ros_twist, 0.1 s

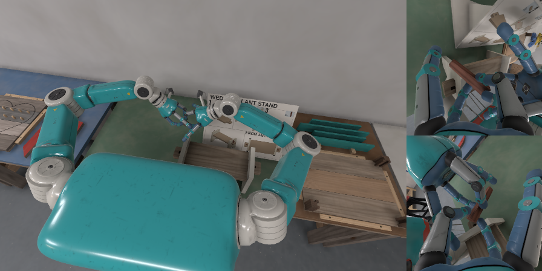R 406 -2 251, 0 77 -64, 1 -64 -77, 19, tips 0 -16 123, 97 0 108, 0 16 123, -92 0 112. L 422 20 239, 0 -64 -77, 71 -54 45, 11, tips 0 12 122, 76 0 122, 0 -12 121, -75 0 122. Base. Camera -84 -133 878, 57 7 -82, 16 -99 2

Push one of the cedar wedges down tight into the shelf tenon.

right_twist: {linear: {x: 0.000, y: 0.000, z: 0.000}, angular: {x: 0.00, y: 0.00, z: 0.00}}
right_gripper: {position: 0.011}
right_thumb: {thumb_x: 0.000, thumb_y: 0.012, thumb_z: 0.000}
right_index: {index_x: 0.000, index_y: 0.000, index_z: 0.000}
right_middle: {middle_x: 0.000, middle_y: -0.014, middle_z: 0.000}
right_ring: {ring_x: 0.000, ring_y: 0.000, ring_z: 0.000}
left_twist: {linear: {x: 0.000, y: 0.000, z: 0.000}, angular: {x: 0.00, y: 0.00, z: 0.00}}
left_gripper: {position: 0.000}
left_thumb: {thumb_x: 0.000, thumb_y: 0.000, thumb_z: 0.000}
left_index: {index_x: 0.000, index_y: 0.000, index_z: 0.000}
left_middle: {middle_x: 0.000, middle_y: 0.000, middle_z: 0.000}
left_ring: {ring_x: 0.000, ring_y: 0.000, ring_z: 0.000}
cmd_vel: {linear: {x: 0.000, y: 0.000}, angular: {z: 0.00}}
